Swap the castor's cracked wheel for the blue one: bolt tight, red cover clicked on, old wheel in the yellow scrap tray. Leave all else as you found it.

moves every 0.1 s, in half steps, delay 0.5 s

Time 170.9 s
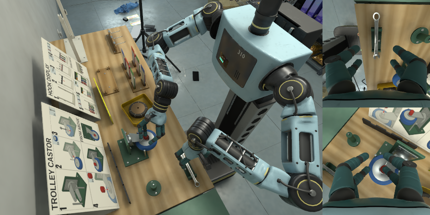C554 R489687347466578447416500554030t518477631i519523631m481522630r481477631e499649452 L533689326500600500408500461070t519543629i519457629m481457629r481543630e597642285

R486490512
R474492520m500502502
R473500521m500501501
R481510518m500500499
R489520512m500499499
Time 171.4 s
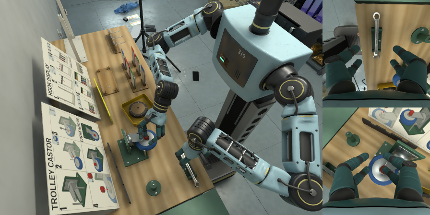C554 R489687347466578447416499554030t518477631i519523631m481522631r481477631e499649452 L532689326500600500408500461070t519543629i519457629m481457629r481543630e597642285

R495526506
R500520503
hold
hold
Rt500505500i500494500m500495500r500505500
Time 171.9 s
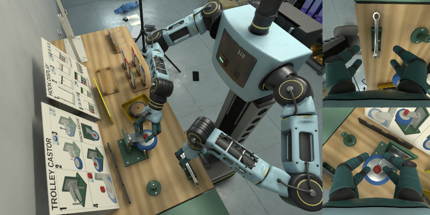C554 R484689350466578447416500554030t518477631i519523631m481523631r481477631e499649455 L533689326500600500408500461070t519543629i519457629m481457629r481543630e597642285

hold
Rt500505500i500494500m500495500r500505500
Rt500505500i500496500m500495500r500505500
Rt500502499i500496498m500496499r500505498
Rt500504498i500492497m500492497r500509497
Rt500506497i500489495m500488495r500513495
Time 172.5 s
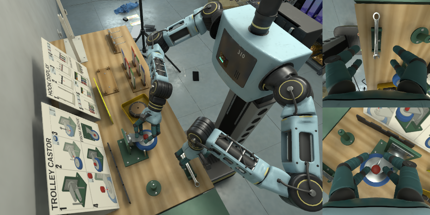C554 R484691350466578447416500554025t518479631i519520631m481521631r481479631e499650456 L533689326500600500408500461070t519543629i519457629m481457629r481543630e597642285

R501496501t500505498
R501492501
Ri500498499m500490496
hold
hold
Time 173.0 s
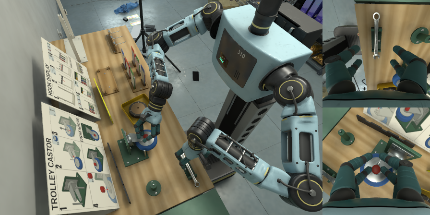C554 R484691350466578447416500554007t518487629i519510629m481516631r481482631e499650456 L533689326500600500408500461070t519543629i519457629m481457629r481543630e597642285

Rt500499500i500502501m500491497r500510496
Rt500493502i500509503m500499499r500503498
Rt500487503i500518505m500507501r500494500
Rt500486503i500519504m500509501r500491501
Rt500491501m500509501r500491501
Rr500495500
R500500503m500502500
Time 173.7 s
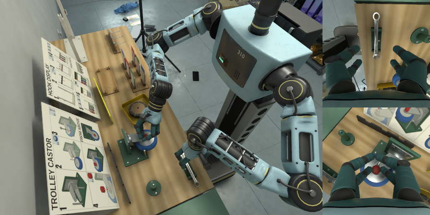C554 R484690350466578447416500554001t518489628i519506627m481516630r481483631e499650456 L532689326500600500408500461070t519543629i519457629m481457629r481543630e597642285

Ri500501500
R502490504
R502474504e492484500
R509454514t500488500i500512500m500512500r500488500
R520438529t500483500i500517500m500517500r500483500
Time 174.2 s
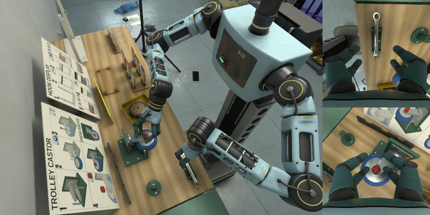C554 R484690350466578447416500554035t518474631i519526631m481526631r481474631e499650456 L532689326500600500408500461070t519543629i519457629m481457629r481543630e597642285

R530426547
R540418563
R544414570e489468550
R547414573e491464549
R543422566e492466541
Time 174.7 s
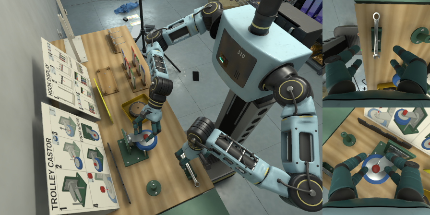C554 R485684352466578447416500554053t518465631i519534632m481534632r481466631e498647457 L532689326500600500408500461070t519543629i519457629m481457629r481543630e597642285

R535436556e494472533
R524456539
R514476521
hold
hold
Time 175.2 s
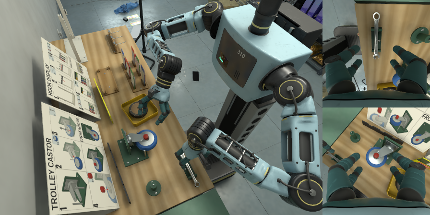C554 R494666365466577446416500554069t518457631i519542631m481542631r481458631e496641467 L533689326500600500408500461070t519543629i519457629m481457629r481543630e597642285

R503498503
L501498501
hold
hold
hold
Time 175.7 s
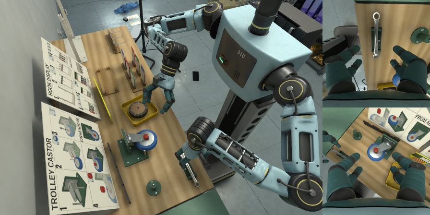C554 R497661370466578447416500554069t518457631i519542631m481542631r481457631e495639470 L532689326500600500408500461070t519543629i519457629m481457629r481543630e597642285

hold
hold
hold
hold
hold
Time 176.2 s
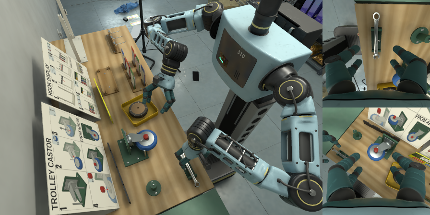C554 R497661370466578447416500554069t518457631i519542631m481542631r481457631e495638470 L532689326500600500408500461070t519543629i519457629m481457629r481543630e597642285

hold
hold
hold
hold
hold
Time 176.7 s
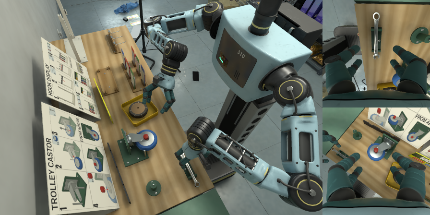C554 R497661370466578447416500554069t518457631i519542631m481542631r481457631e495638470 L532689326500600500408500461070t519543629i519457629m481457629r481543630e597642285

done
